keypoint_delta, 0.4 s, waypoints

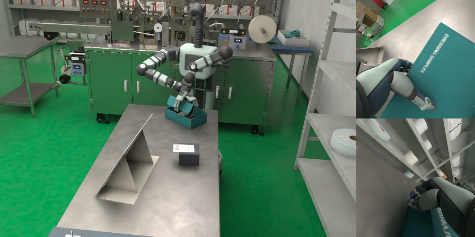R 152 965 2146, 26 93 -26, 67 -37 -64, 8, tips 12 29 105, 17 50 105, 3 49 105, -10 50 102. L 58 893 2027, 22 96 17, 77 -28 57, 81, tips 13 16 100, 18 -92 102, 4 -95 102, -10 -95 100. Base. Camera 1814, 1 44 90, 100 -3 0

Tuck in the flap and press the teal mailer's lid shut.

R499500499496503503502499497t500500500i500500500m500500500r500500500 L505510508502499501502500501t500500500i499503501m500500500r500500500 B500500500
